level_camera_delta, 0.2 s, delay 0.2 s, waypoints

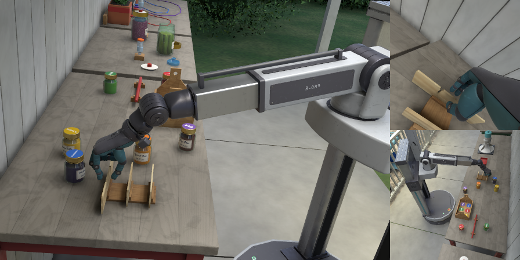R -160 661 982, 0 100 0, -100 0 -4, 22, tips 15 29 122, 24 66 123, 6 66 123, -9 31 78, -19 33 70. Base. Camera 1523, 6 45 89, 99 -12 0

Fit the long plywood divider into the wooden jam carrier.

R500508500500500499501t500501500i500501500m501500500r500500499l501500500
